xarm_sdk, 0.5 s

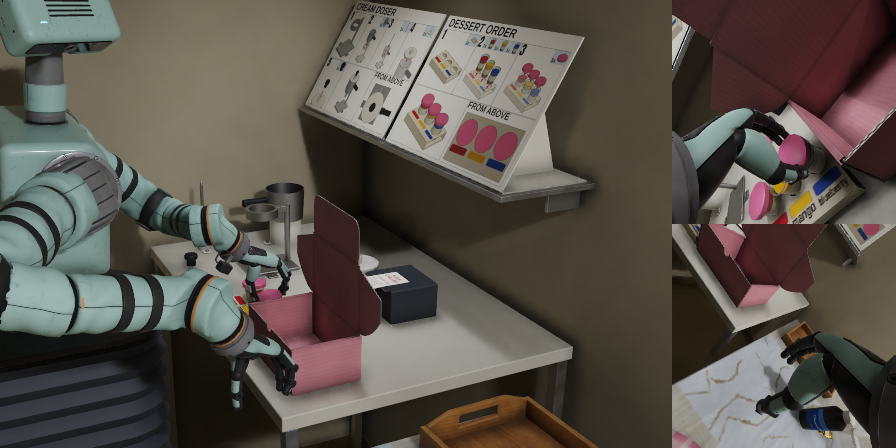R 223 -410 135, 0 0 -100, 97 23 0, 64, tips 12 1 105, 18 77 105, 3 77 105. L 410 31 82, 14 11 -98, -99 5 -14, 43, tips 14 -11 105, 17 -67 105, 4 -66 105. Base. Camera -151 -1417 765, 41 85 -33, 90 -44 1
right.set_servo_cartesian([222.7, -410.2, 135.3, -179.9, 0.0, 103.2])
right.set_gripper_position(674)
right.move_thumb(12.5, 0.7, 104.5)
right.move_index(18.0, 77.1, 105.4)
right.move_middle(3.5, 77.4, 105.0)
left.set_servo_cartesian([409.7, 30.7, 82.0, -172.0, 6.9, -91.9])
left.set_gripper_position(451)
left.move_thumb(14.3, -11.1, 104.6)
left.move_index(17.3, -66.6, 105.2)
left.move_middle(3.5, -66.3, 105.2)
base.move(0.0, 0.0, 0.0)

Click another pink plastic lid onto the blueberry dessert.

right.set_servo_cartesian([222.6, -410.2, 135.3, -180.0, 0.1, 103.2])
right.set_gripper_position(671)
right.move_thumb(12.5, 1.5, 104.5)
right.move_index(18.0, 77.3, 105.4)
right.move_middle(3.4, 77.2, 105.0)
left.set_servo_cartesian([409.5, 32.0, 81.2, -172.0, 6.9, -92.0])
left.set_gripper_position(295)
left.move_thumb(14.3, -35.1, 99.6)
left.move_index(16.6, -49.6, 102.2)
left.move_middle(4.1, -57.9, 103.3)
base.move(0.1, 0.0, 0.0)
